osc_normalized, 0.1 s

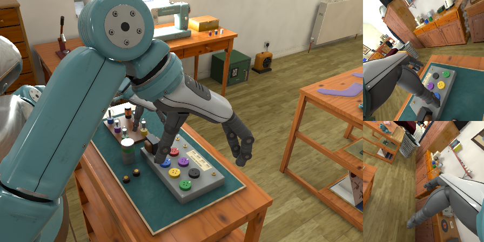R 486 -255 617, 0 0 -100, 100 0 0, 96, tips 15 -12 123, 21 106 124, 4 106 125. L 410 286 288, 10 -8 -99, -99 7 -11, 96, tips 15 12 123, 21 -106 124, 4 -106 125. Base. Camera 419 -603 915, 9 82 -56, 100 -9 3

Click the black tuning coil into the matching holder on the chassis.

[0.000, 0.000, 0.000, 0.000, 0.000, 0.000, -1.00, 0.000, 0.000, 0.000, 0.000, 0.000, 0.000, 0.000, 0.000, 0.000, -0.035, 0.036, -0.026, 0.029, 0.045, 0.006, -1.00, 0.000, 0.000, 0.000, 0.000, 0.000, 0.000, 0.000, 0.000, 0.000, 0.000, 0.000, 0.000]
